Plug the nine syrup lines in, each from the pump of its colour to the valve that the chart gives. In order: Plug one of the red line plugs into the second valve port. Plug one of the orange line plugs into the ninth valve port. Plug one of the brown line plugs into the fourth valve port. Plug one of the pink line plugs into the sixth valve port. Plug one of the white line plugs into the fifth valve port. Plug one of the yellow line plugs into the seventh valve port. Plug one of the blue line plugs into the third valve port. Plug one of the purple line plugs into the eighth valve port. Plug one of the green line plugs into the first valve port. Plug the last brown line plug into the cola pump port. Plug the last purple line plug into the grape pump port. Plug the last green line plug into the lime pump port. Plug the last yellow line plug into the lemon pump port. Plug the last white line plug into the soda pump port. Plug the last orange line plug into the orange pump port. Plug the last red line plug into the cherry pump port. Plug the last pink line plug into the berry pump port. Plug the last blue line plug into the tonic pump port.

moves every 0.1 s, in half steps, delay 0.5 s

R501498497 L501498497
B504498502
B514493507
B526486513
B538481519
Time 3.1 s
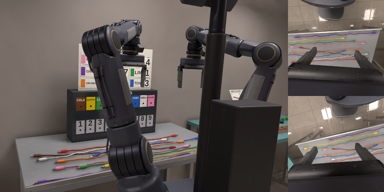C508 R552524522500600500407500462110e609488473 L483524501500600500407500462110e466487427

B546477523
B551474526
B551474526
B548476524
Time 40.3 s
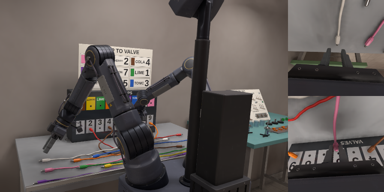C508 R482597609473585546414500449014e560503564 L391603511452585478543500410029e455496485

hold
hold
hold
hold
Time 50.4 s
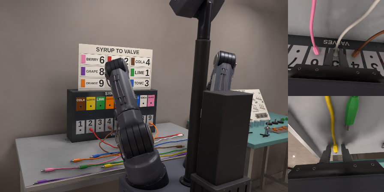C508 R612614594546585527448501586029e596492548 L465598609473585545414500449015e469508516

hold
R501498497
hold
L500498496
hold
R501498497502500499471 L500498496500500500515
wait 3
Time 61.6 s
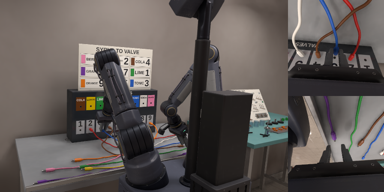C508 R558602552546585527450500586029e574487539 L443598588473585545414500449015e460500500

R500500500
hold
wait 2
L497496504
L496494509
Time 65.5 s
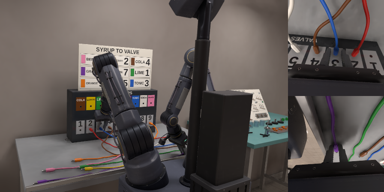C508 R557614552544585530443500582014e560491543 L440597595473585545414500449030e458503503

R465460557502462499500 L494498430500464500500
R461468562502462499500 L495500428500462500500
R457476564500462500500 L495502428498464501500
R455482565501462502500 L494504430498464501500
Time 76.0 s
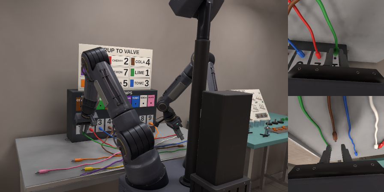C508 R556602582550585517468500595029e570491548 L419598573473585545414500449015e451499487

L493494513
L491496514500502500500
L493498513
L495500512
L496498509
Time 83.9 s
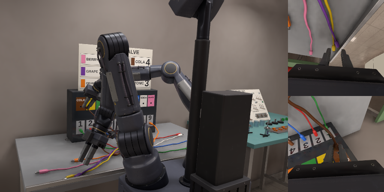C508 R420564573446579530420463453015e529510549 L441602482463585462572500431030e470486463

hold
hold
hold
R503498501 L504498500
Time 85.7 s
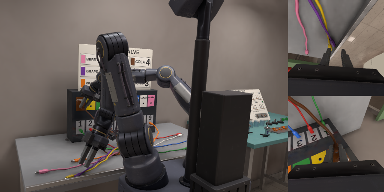C508 R416564578446579530420463453015e526515551 L442603480464585462573500431030e470486461

hold
R498498508 L498500501500490500488
R493498517 L494502501500482500500
R490498524 L492504502500478500500
R490498524 L492506502500474500500
R489498522 L490506503500474500500
R493498513 L488506504500474500500
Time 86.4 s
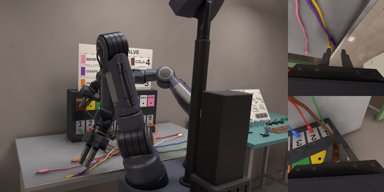C508 R416564578446579530420463453015e525516551 L442603479464585461573500432030e470486462

R498496505 L490510503500476500500
R504496498 L492518502500480500500
R504496495 L498526501500488500500
L502532499
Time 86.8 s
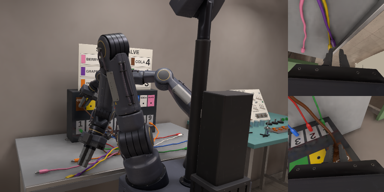C508 R414564580447580529420463453015e523519551 L440604480472585455584500446018e469487470

L504528498
L504522498
L504510498
hold
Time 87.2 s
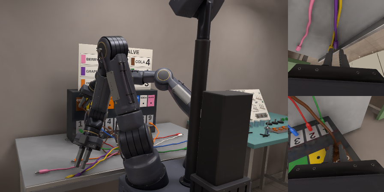C508 R414564580446579530420463453015e524517551 L437607481480585451592499461018e468489479

hold
hold
R504498498
hold
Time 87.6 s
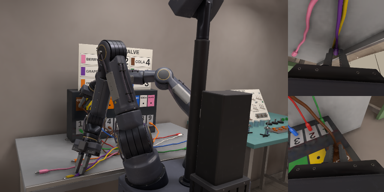C508 R414564580446579530420463453015e524517551 L437613481480585451592499461018e467491485

hold
hold
hold
hold
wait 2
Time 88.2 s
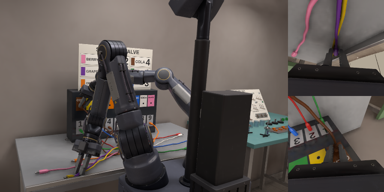C508 R414564580446578530420463453015e524517551 L437613481480585451592500461018e467491485

R502498499500500500515 L504502498500500500482
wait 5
R509496500 L503498501
R526482497 L500486516500504500500
R546470498 L493470533500510500500
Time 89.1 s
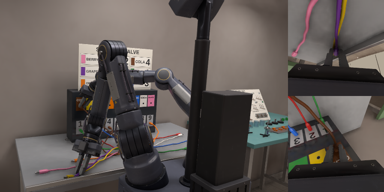C508 R414564580446578530420463453023e524517551 L437613481479585451592500461015e467491485

R572468507500504500500 L488456550500522500500
R592476519499510498500 L486450558500532500500
R604484528497518495500 L488446563500536500500
R607492534496524493500 L489444567501538502500
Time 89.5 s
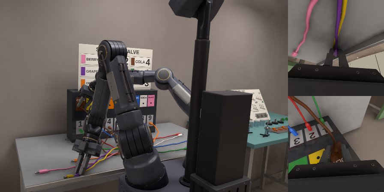C508 R415564580446579530420463453030e526515551 L437612481479585451592500461015e467490485

R608496537498528492500 L491444568501538502500
R608500537498530492500 L494446569500538500500
R608502537497530490500e557476497 L498448569500538500500
R605504539497528490500 L501450570501536502500
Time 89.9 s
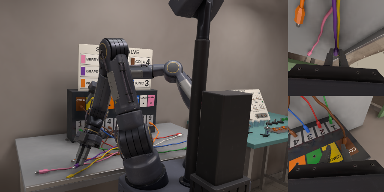C508 R431558583448579533418463457030e541504552 L434603492471585456583500445015e470488478

R606506541498528492500 L505450572501538502500
R606506541498528492500 L509450572500538500500
R605508539498528492500 L516452571500538500500
R604510537498528492500 L520456571501536502500
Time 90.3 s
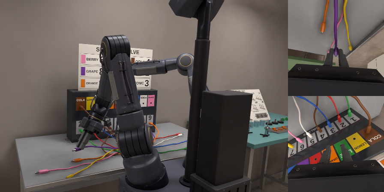C508 R454558592460582541409467476030e555496551 L432591508459585466564500423015e472487473

R608512537498530492500 L524458574503538501500
R607512534498530492500 L530460572502538499500
R606516527498528492500 L535464570500538500500
R610518523498528492500 L541466571500538500500
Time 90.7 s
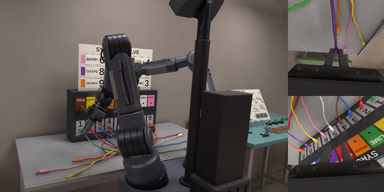C508 R477559601474585546404472496030e566492549 L433580523451585479540500408015e473486472

R607522517498528492500 L544470569501536502500
R608526510498528492500 L548472567503538501500
R608528503498528492500 L554476566502538499500
R606530498498528492500 L556480563502538499500
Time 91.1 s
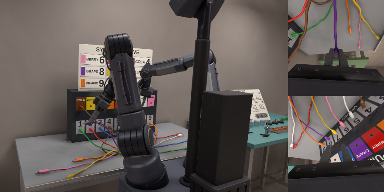C508 R500562610490586549404478518030e575490547 L438571540447585495512501401015e475486474

R606536491497530490500 L558480566500538500500
R604540483495530491500 L558482566500538500500
R600542476498528492500 L558484566502538499500
R599544469498528492500 L557486567503538501500
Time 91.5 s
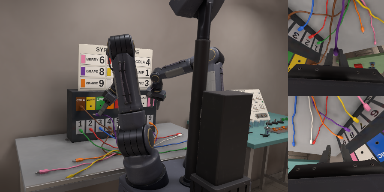C508 R524568613505587548409484538030e583489544 L447565556447584510484501401015e477486478

R594546463498528492500 L555488568503538501500
R591550458498530492500 L553492569502538499500
R585550452498528492500 L551496570500538500500
R581548447498528492500 L548500572502536499500
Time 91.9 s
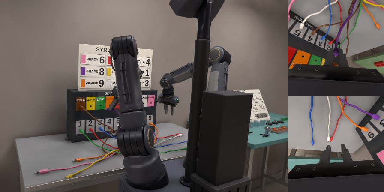C508 R546576612520588544419490558030e589488541 L460561571452585524456501410015e479487483

R570546449498526492500 L540504567502534499500
R561544449497522495500 L533506562502530499500
R549538456498516496500 L525510555502522499500
R539530463498512496500 L517514545502516499500
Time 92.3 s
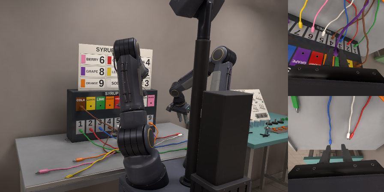C508 R567587604534587537433495574030e592488539 L472559586461584537432502426015e481489491

R528522471 L513514536
R520514478 L507510526
R509506486 L504504512501500502500
L498500501
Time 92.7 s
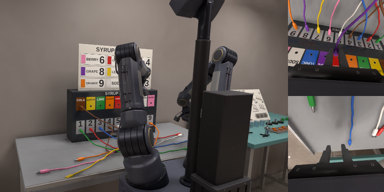C508 R582598594544585528447499585030e593488540 L480561601471584546417502445015e481494501

hold
hold
hold
hold
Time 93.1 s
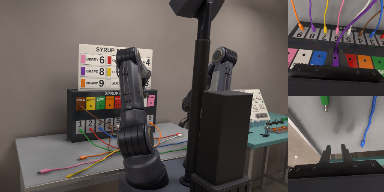C508 R588602589546585526450500587030e593489540 L482564609474584547414502449015e482497506

R498500496 L500498496
L497498495
hold
hold
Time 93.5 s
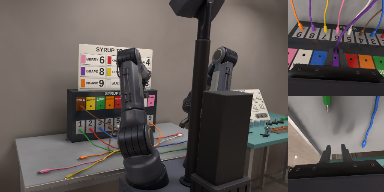C508 R588602588546585526450500587030e593489540 L482564609473584548414501449015e482497507

R499498498
hold
hold
R482502487502502499500 L500498500499502498500
R456508469502506499500 L498498505496504497500
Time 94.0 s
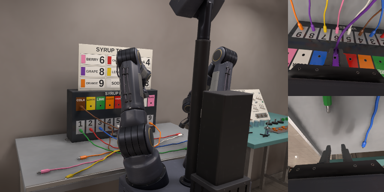C508 R588603588546585526450500587030e593489540 L482564609473584548414501449015e482497506

R434514458500506500500 L495498507496504497500
R427516453500508500500 L494498506499504498500
R434514454500508500500e451508527 L494498506
R444512460500506500500 L495498507
R454510470 L494498510
R472506481498504501500 L492498511
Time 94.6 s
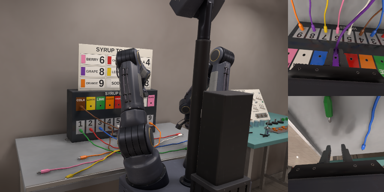C508 R579605583547585525453500588030e587489543 L481564610476585546413501451015e481498508

R484504488
L498498501500500500500
hold
hold
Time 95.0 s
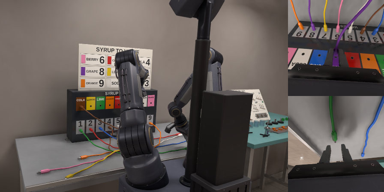C508 R568607575548585523456500590030e579490547 L480564612476585547412502452015e480498509

R501512497500498500494 L495498507
R500526496 L491498516
R501528497502498499500 L487498523
R499520498 L486498521
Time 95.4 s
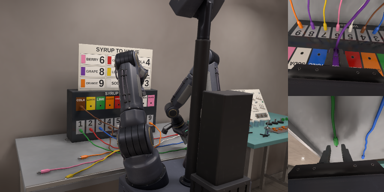C508 R565608573548585522458500591030e575491548 L480564613477585546412502452015e480499510

L486498521
R500502500 L491500514
L497500504
L501500497
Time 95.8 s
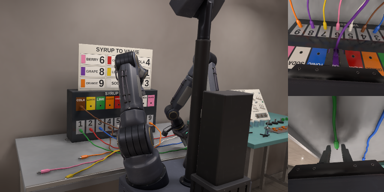C508 R565613572548585523457500590024e570493551 L479564615477586545412501452015e480501512

L502500495
hold
L503498496
hold
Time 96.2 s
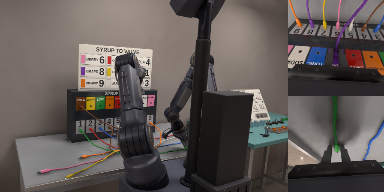C508 R565614572548585523457500590024e569493551 L478564616477586545412502452015e479502513

R501498497500500500477 L503498496500500500515
hold
hold
hold
hold
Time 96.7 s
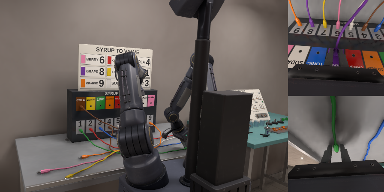C508 R565614573548585523457500590024e569493551 L478564616476585547412502452015e480501512

hold
R498496501 L497496495
R487480509500496500500 L497482481
R475462520501490502500 L492468464
R461444528501480502500 L474466444500494500500
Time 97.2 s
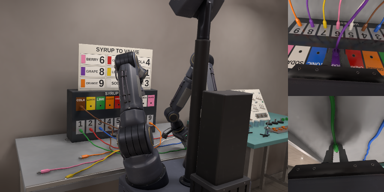C508 R565614573548585523457500590015e569493551 L478564616476585547412502452027e480501512

R451434535501470502500 L457474428500484500500
R439428539502464504500 L441484420500474500500
R435428540502462504500 L436492419498466501500
R429426536502462504500 L431498419498462501500
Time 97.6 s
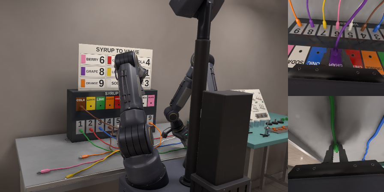C508 R563611575547585524455500589015e572492549 L478561613476585547412502452030e479498508

R426430531502464504500 L432502421498462501500
R421434527502462504500 L431504422500464500500
R417438522502462504500 L431506422500464500500
R413442515502462504500 L431508422498462501500
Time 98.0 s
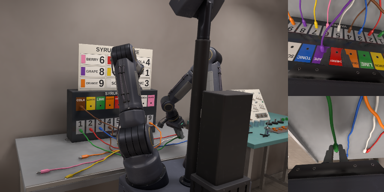C508 R552597582538586535435498576015e580489543 L468557598470585543420502440030e476491494

R407446509502462504500 L432510421497462499500
R403450505500462504500 L431512419498462501500
R402456498500462504500 L436516419498462501500
R400464492503462505500 L445518418500462500500
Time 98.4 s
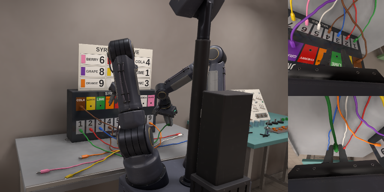C508 R534582589525586545416496555015e581488541 L453557580459585533440502420030e474488484

R396468488503462505500 L448522412500462500500
R397472485502462504500 L453526409498464501500
R396476483502462504500 L461528410498464501500
R394480484501462506500 L469532408498462501500
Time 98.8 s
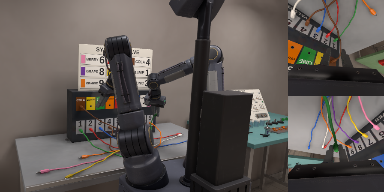C508 R514570591509586550404493529015e577488542 L438560563452585519465501406030e472487476

R396484488501462506500 L475536407498462501500
R396488492502462504500e450524525 L482538407500462500500
R397494494502464504500e445530529 L486540407500462500500
R400500499500464504500 L492544404498462501500
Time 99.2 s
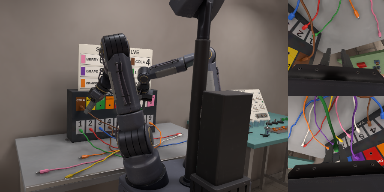C508 R491564588492586551400491500015e567490544 L427566544448585505493501400030e470486468

R412506504501468506500 L498542408498464501500
R428512509502476504500 L505544409500462500500
R442514511502482504500 L510548408500462500500
R458514511 L513550409498462501500
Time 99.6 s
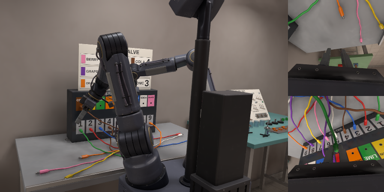C508 R467561585476585547405489472015e556495549 L422574523449585489522501402030e469487462

R473512512 L518550411498462501500
R488506507 L519544422500466500500
L520540428500470500500
L520536439500476500500
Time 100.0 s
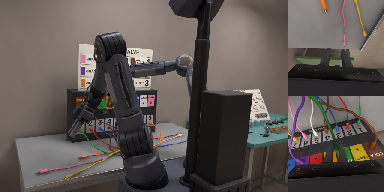C508 R448563586465584541413487452015e545502553 L422584503454585475548501412030e468487458

L518530449500482500500
L516524462500490500500
L513516473
L508508485
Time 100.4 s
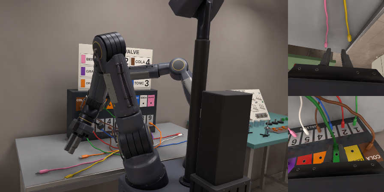C508 R443565588463584540414486450015e542505554 L425595485462585463570500428030e467487458

hold
L502498499
L502498499
hold
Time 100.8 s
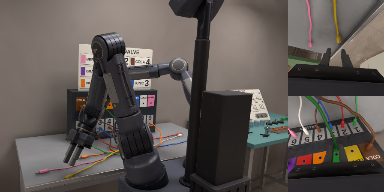C508 R443565588463584540414486450015e542505554 L428602475466585459577500437030e467487459

hold
L504498500
R504498500
hold
R504498500 L503500501
hold
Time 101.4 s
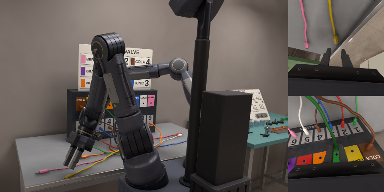C508 R443565588463584540414486450015e542505554 L429603474466585459577500436030e467487459

hold
hold
hold
hold
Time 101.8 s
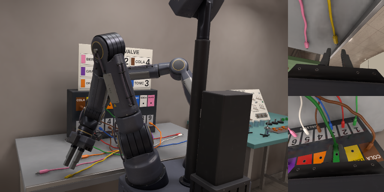C508 R443565588463584540414486450015e542504554 L429603474466585459577500436030e467487459

R498496505
R496496514
R496496514
R495498512
R495496512
R497498511
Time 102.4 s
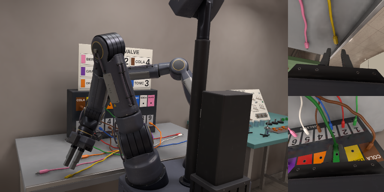C508 R443565589463584540414486450015e542505554 L429603474466585459577500436030e467487459

hold
L502498499
R501498502
hold
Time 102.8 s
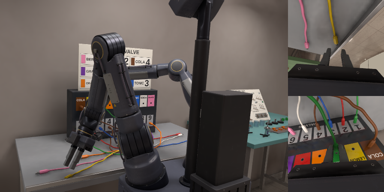C508 R441565592463584540414486450015e540506555 L429603474466585459577500436030e467487459

hold
R498500508 L500506504500488500494
R493500517 L499514510500478500500
R488500525 L499518510498474501500
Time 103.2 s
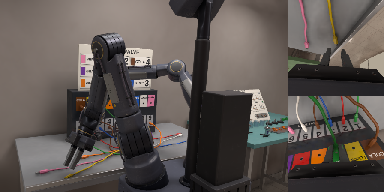C508 R441564593463584540414486450015e540507556 L429603474466585459577500436030e467487459

R490500524 L501520506500476500500
R491500521 L502530504500484500500
L501536502
R498500505 L501530502
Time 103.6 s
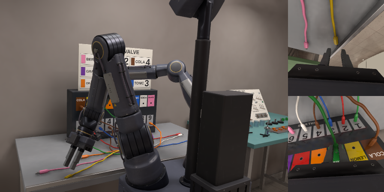C508 R440564594463584540414486450015e538508556 L429604475470585457582500443030e466488465

R504500498 L500522500502500499500
R504500495 L502510499
hold
hold
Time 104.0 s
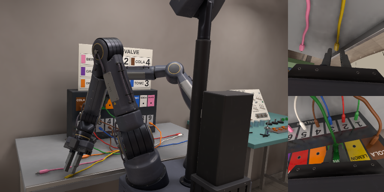C508 R439564595464584539414486450015e537510557 L429611476475585453589500454024e463490478

hold
R504498498500498500515 L502498499500500500477
hold
hold
